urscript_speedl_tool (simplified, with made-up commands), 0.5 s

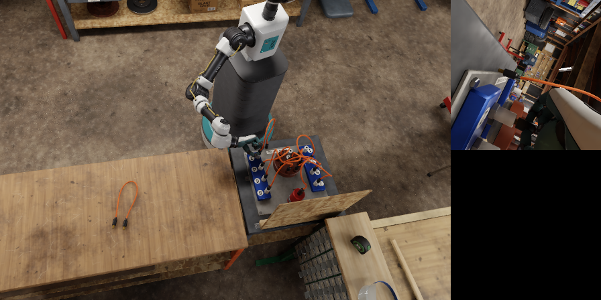R 319 1441 717, 75 25 -61, 63 -2 78, 2, tips 16 36 105, 18 61 107, 6 45 63, -10 43 56, -22 42 51. Base. Camera 2387, 9 89 45, 100 -10 0

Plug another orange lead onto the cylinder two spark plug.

speedl(in_tool([0.017, -0.004, 0.003, 0.01, 0.01, 0.00]), a=5)
rq_move(255)
set_thumb([0.001, 0.002, -0.006])
set_index([-0.002, 0.000, 0.006])
set_middle([0.000, 0.000, 0.000])
set_ring([0.000, 0.000, 0.000])
set_little([0.000, 0.000, 0.000])
set_base([0.000, 0.000, 0.000])
